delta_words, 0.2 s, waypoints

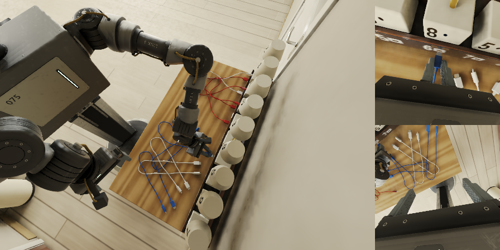R -252 518 38, 0 100 0, -67 0 -74, 110. L 64 842 155, 55 79 -27, -45 0 -89, 16. Camera 1728, -4 94 34, 100 4 0

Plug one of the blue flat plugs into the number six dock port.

R up 1 away 1 tipaway 0 L right 10 near 4 tipaway 0 close 16
